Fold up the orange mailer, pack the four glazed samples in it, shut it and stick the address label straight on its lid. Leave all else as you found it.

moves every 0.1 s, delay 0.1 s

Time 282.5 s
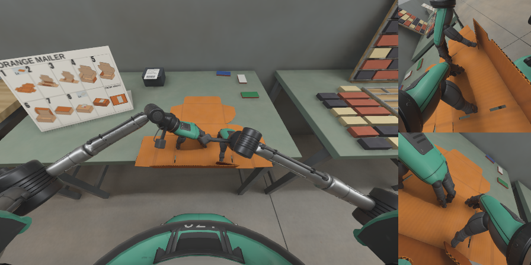C552 R523621319490599498504502600096t516487622i521605624m504606626r487607622l472604602e602582254 L493622323503600501401503490096t516509623i521394624m504394625r487393622l472396602e404577269 E500548

Rt499498499
Lt499499500
R500501502
Lm500508502
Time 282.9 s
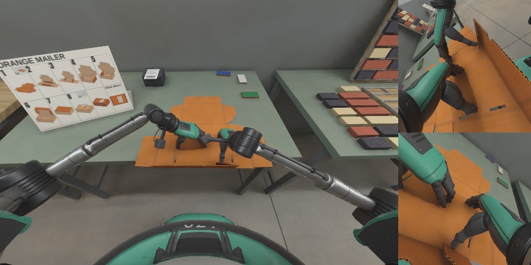C552 R524621320490599498504502600096t516485621i521605624m504606626r487607622l472604602e602582254 L493621323503600501401503490096t516509623i521394624m504394625r487393622l472396602e404577269 E500548

R500500501
Rt499500500
hold
R492498502499500500500
R483495503498500500500
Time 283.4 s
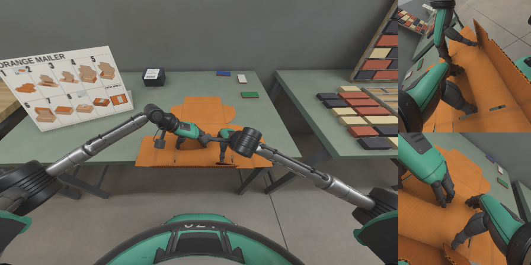C552 R523621320490599498504502600096t515485621i521605624m504606626r487607622l472604602e602582255 L493621323503600501401503490096t515509623i521395624m504394625r487393622l472396602e403577269 E500548

R483488502497500499500 Lm501508502
R489481500496499497500
R495471496494499496500e489496521
R499464491492500495500e490493523
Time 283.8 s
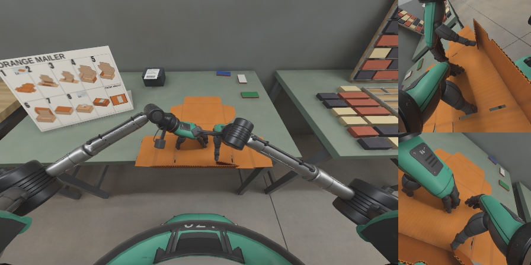C552 R518615320492599493503507600096t514485621i521605624m504606626r487607622l472604602e596585260 L493621323503600501401503490096t515509623i521394624m504394625r487393622l472396602e404577269 E500548

R501471479493500495500e493495515
R502486467494499496500t501502502 L497509499
R502502466496499497500t501503502
R503513474
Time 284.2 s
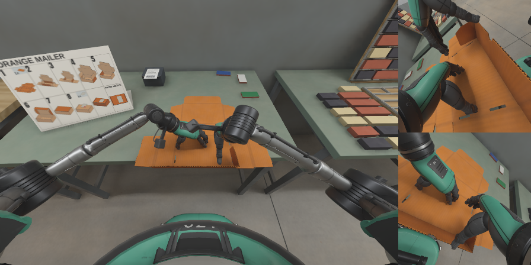C553 R518605309498599484504516599096t515486622i521605624m504606626r487607622l472604602e593583266 L493621323503600501401503490096t515509623i521394624m504394625r487393622l472396602e404577269 E500548

R503519487
R502519499500500499500
R501512508501500500500 Lm501508502
R501506513501500502500
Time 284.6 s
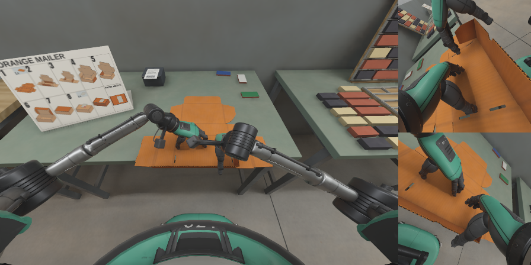C552 R519612304499599484504516599096t515487623i521605624m504606626r487607622l472604602e596584261 L493621323503600501401503490096t515509623i521394624m504394625r487393622l472396602e403577269 E500548

R502502516501500502500
R501500516501500502500
R501500512t500502501
Lt500499501
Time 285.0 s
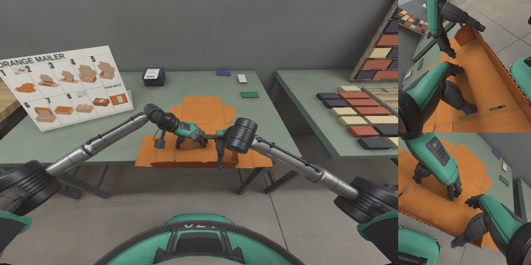C552 R519612310497599485503515599096t515486622i521605624m504606626r487607622l472604602e596584261 L493621323503600501401503490096t515509623i521394624m504394625r487393622l472396602e403577269 E500548

Rt499503501
Rt499504501 Lt500499500
Lt500499500
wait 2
Lm500507502
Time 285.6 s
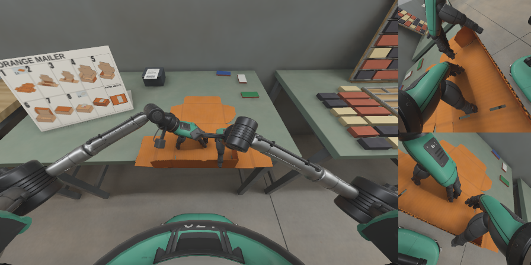C552 R520612311497599485503515599096t515488623i521605624m504606626r487607622l472604602e596583261 L493621323503600501401503490096t515509623i521394624m504394625r487393622l472396602e404577270 E500548

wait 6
Rt500502500
hold
Rt500503500 Lm501508501
hold
hold
Rt499501500
Lm501507502
hold
hold
hold
hold
Lm501508503
hold
Rt500501500
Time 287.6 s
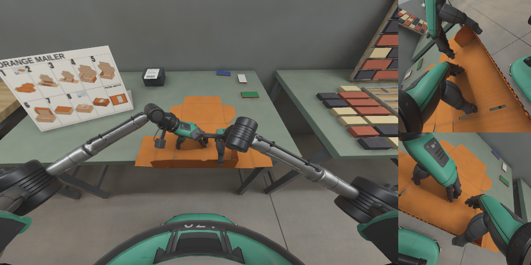C552 R520613311497599486503515599096t515491623i521605624m504606626r487607622l472604602e596583261 L493621323502600501401503490096t516509623i521394624m504394625r487393622l472396602e404577270 E500548

Lm500508502
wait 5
Rt501500500
hold
hold
Rt500500501
Rt499497501
Rt499497500 Lm501507502
hold
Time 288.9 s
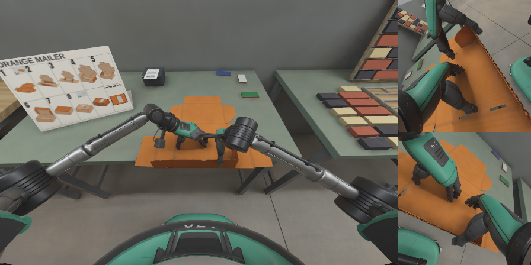C552 R520612311497599485503515599096t515489623i521605624m504606626r487607622l472604602e596583261 L493621323503600501401503490096t515509623i521394624m504394625r487393622l472396602e404577269 E500548

Rt500499500
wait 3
Rt500502500 Lm500507502
hold
Rt500502500
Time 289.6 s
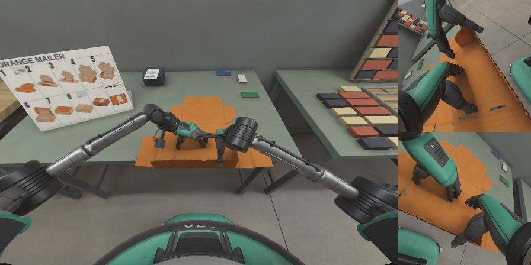C552 R520612311497599485503515599096t515487623i521605624m504606626r487607622l472604602e596583261 L493621323503600501401503490096t516509623i521394624m504394625r487393622l472396602e404577269 E500548

hold
Rt500500501
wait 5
Lt501499500
hold
Lm501507501
Rt500502500
R502501498499500500500 L497499502496498503500
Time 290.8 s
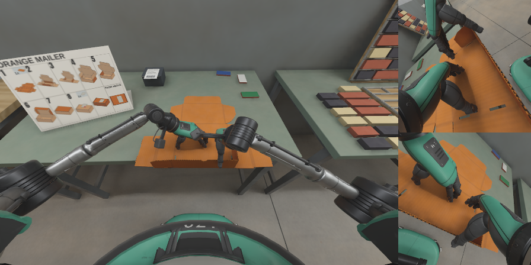C552 R520612311497599485503515599096t515487623i521605624m504606626r487607622l472604602e596583261 L493621323503600501401503490096t516509623i521395624m504393625r487393622l472396602e404577269 E500548

R506502494495498499500 L495481508492494503500
R511501492494497499500 L493468518488488503500t499502501
R515500494t500499500 L491469525483482501500t499504501m499497500
R519500497 L490479529480479499500m499494499
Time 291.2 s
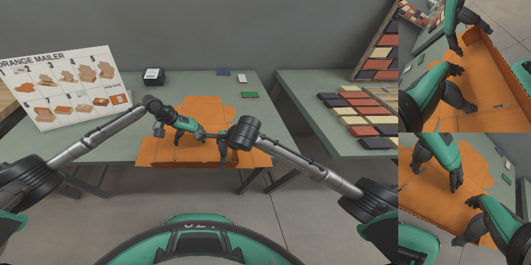C553 R522613308498598480501520598096t515489623i521605624m504606626r487607622l472604602e598582259 L491614326501600491402499481096t516509623i521395624m505400626r487393622l472396602e405575273 E500548

R523500499499500501500 L487486533479478497500
R529501499e528480483 L486489534480478496500m500497499
R536501500500500502500 L485491534480478494500
R541502500503501505500 L485491533481477492500
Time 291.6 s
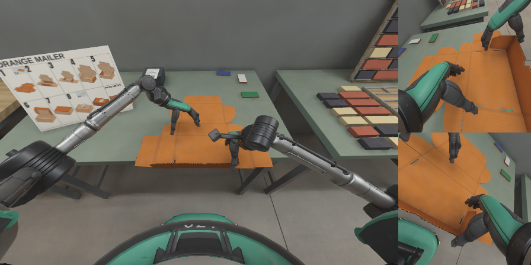C553 R532613307497598479501521598096t515488623i521605624m504606626r487607622l472604602e608577253 L486607339512592462412492453096t515512623i521395624m504394625r487393622l472396602e410572280 E500548

R541503499507502509500 L484492532482476491500
R537504498512502513500 L484492532483476490500
R530505500517502517500 L483493531484476489500
R519505502518501519500 L485494529486477488500
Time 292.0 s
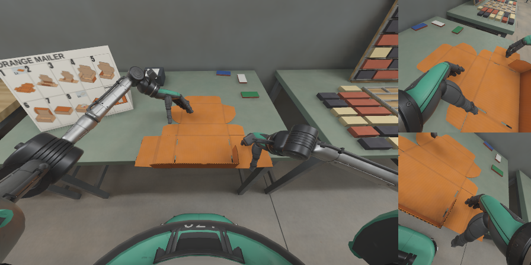C553 R549614308485598489501511599096t515488623i521605624m504606626r487607622l472604602e624555237 L481603352539575447432485428096t515512623i521395624m504394625r487393622l472396602e414570283 E500548

R509504504515499518500 L486495526489479488500
R504503507514499516500 L487496524490481488500
R503505508512499514500 L487495525490479487500
R501508507510499512500 L486494527490476485500
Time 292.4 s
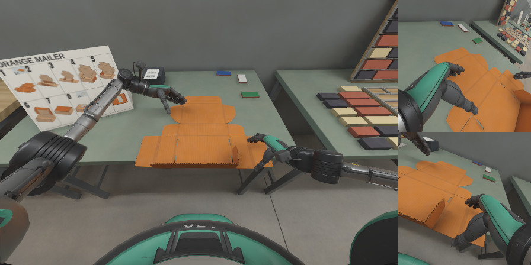C553 R554616310461591512500487599096t515488623i521605624m504606626r487607622l472604602e629532233 L476600364567555451454480414096t515512623i521395624m504394625r487393622l472396602e416570284 E500548

R500507504506499508500 L485493528491474483500
L485494527492474482500e496510490
R499500501 L485494527493474481500e496512489
L486494527495474481500
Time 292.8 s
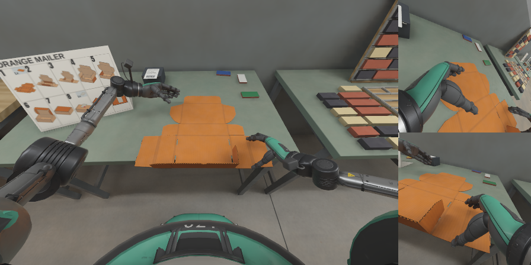C553 R553618312450585519500479598096t515488623i521605624m504606626r487607622l472604602e628535233 L470596377592530474482475405096t515512623i521395624m504394625r487393622l472396602e416573282 E500548

L492495518497482487500
L497497507499492495500
hold
hold
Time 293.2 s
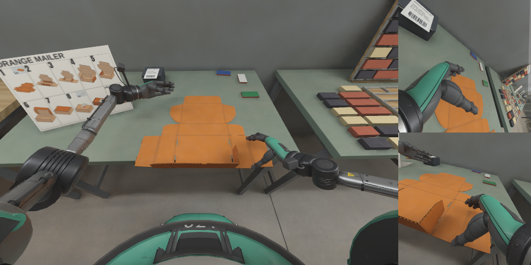C553 R553618312450585519501479598096t515488623i521605624m504606626r487607622l472604602e628535233 L467593386599511498501471404096t515512623i521395624m504394625r487393622l472396602e416577279 E500548

hold
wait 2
R500499499
hold
hold
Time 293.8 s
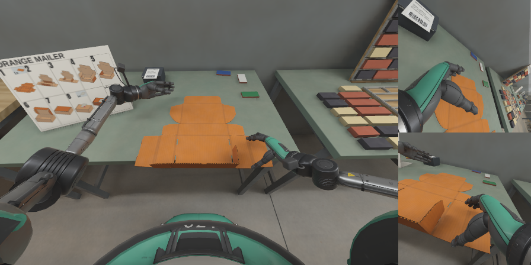C553 R553618312450585519501478598096t515488623i521605624m504606626r487607622l472604602e628535233 L467593386599511498502471404096t515512623i521395624m504394625r487393622l472396602e415577278 E500548

hold
Rt500509502i500493502m500498500r500497500l500498501
Rt500511502i500487502m500492500r500492500l500494503
Ri500490501m500489500r500488500l500492504
Rt500506500i500496500m500489500r500488500
Rt500504500i500497500m500496500r500495500l500496502
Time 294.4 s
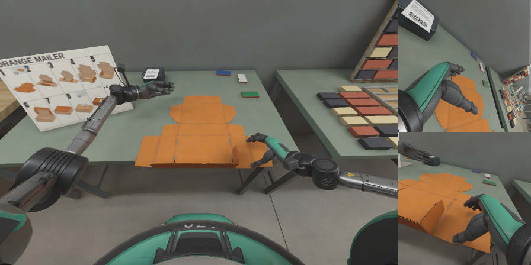C553 R553618312450585519501478598084t515497625i521594626m504599626r488599622l472599605e628535233 L467593386599511498502471404096t515512623i521395624m504394625r487393622l472396602e416577278 E500548

Rt500504500i500497500m500496500r500497500l501496502
Rt500508501i500496500m500498500
Rt500502500i500500499l500498501
R500501500t500505500i500499500m500499500 L500500500
